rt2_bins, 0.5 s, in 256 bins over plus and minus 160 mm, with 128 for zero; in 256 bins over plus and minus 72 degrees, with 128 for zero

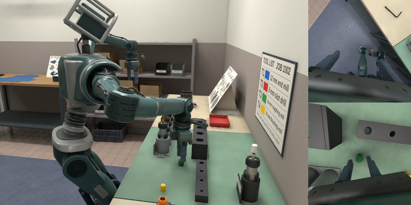R 293 -428 41, 0 0 -100, -27 -96 0, 39. L 341 240 231, 0 0 -100, 0 -100 0, 110. Base. Camera -183 -1179 512, 41 87 -27, 90 -43 0

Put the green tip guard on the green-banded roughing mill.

0 128 128 113 128 128 128 164 128 128 128 128 128 128 0 128 128 128
